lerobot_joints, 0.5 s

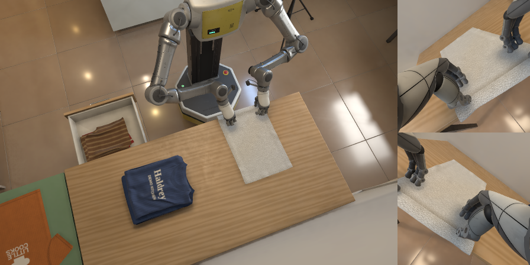R joints 53 45 -90 123 15 -74 101, 523 -71 845, -4 9 -100, 100 9 -3, 30, tips 15 27 134, 25 74 135, 6 74 135, -11 74 131. L joints 27 39 -60 124 11 -81 72, 523 106 844, -4 -9 -100, -100 8 3, 31, tips 15 -27 134, 25 -74 136, 6 -75 135, -12 -75 132. Torso joints 773. Base. Camera 1081 -469 2459, -31 11 -94, 33 94 0
{"right_j1.pos": 52.7, "right_j2.pos": 45.3, "right_j3.pos": -89.8, "right_j4.pos": 123.4, "right_j5.pos": 14.6, "right_j6.pos": -74.1, "right_j7.pos": 100.8, "right_grip.pos": 29, "right_thumb_x.pos": 14.7, "right_thumb_y.pos": 27.4, "right_thumb_z.pos": 134.2, "right_index_x.pos": 24.6, "right_index_y.pos": 73.7, "right_index_z.pos": 135.5, "right_middle_x.pos": 6.4, "right_middle_y.pos": 74.0, "right_middle_z.pos": 135.3, "right_ring_x.pos": -11.2, "right_ring_y.pos": 74.5, "right_ring_z.pos": 131.1, "left_j1.pos": 27.3, "left_j2.pos": 38.8, "left_j3.pos": -60.0, "left_j4.pos": 123.6, "left_j5.pos": 10.7, "left_j6.pos": -81.4, "left_j7.pos": 72.3, "left_grip.pos": 30, "left_thumb_x.pos": 14.8, "left_thumb_y.pos": -27.5, "left_thumb_z.pos": 134.0, "left_index_x.pos": 24.8, "left_index_y.pos": -74.1, "left_index_z.pos": 135.6, "left_middle_x.pos": 6.4, "left_middle_y.pos": -74.5, "left_middle_z.pos": 135.2, "left_ring_x.pos": -11.7, "left_ring_y.pos": -74.6, "left_ring_z.pos": 131.5, "t1.pos": 773.2, "forward.pos": 0.0, "left.pos": 0.0, "turn_left.pos": 0.0}

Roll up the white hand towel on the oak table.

{"right_j1.pos": 46.8, "right_j2.pos": 44.2, "right_j3.pos": -94.1, "right_j4.pos": 127.1, "right_j5.pos": -6.0, "right_j6.pos": -81.7, "right_j7.pos": 104.9, "right_grip.pos": 42, "right_thumb_x.pos": 13.7, "right_thumb_y.pos": 20.7, "right_thumb_z.pos": 134.2, "right_index_x.pos": 24.6, "right_index_y.pos": 81.0, "right_index_z.pos": 135.5, "right_middle_x.pos": 6.1, "right_middle_y.pos": 80.6, "right_middle_z.pos": 135.3, "right_ring_x.pos": -11.2, "right_ring_y.pos": 81.6, "right_ring_z.pos": 131.1, "left_j1.pos": 19.8, "left_j2.pos": 39.2, "left_j3.pos": -64.1, "left_j4.pos": 127.4, "left_j5.pos": -9.7, "left_j6.pos": -78.3, "left_j7.pos": 75.2, "left_grip.pos": 42, "left_thumb_x.pos": 13.7, "left_thumb_y.pos": -20.7, "left_thumb_z.pos": 134.0, "left_index_x.pos": 24.8, "left_index_y.pos": -80.4, "left_index_z.pos": 135.6, "left_middle_x.pos": 6.4, "left_middle_y.pos": -80.8, "left_middle_z.pos": 135.2, "left_ring_x.pos": -11.7, "left_ring_y.pos": -81.9, "left_ring_z.pos": 131.5, "t1.pos": 772.7, "forward.pos": 0.1, "left.pos": -0.1, "turn_left.pos": 0.0}
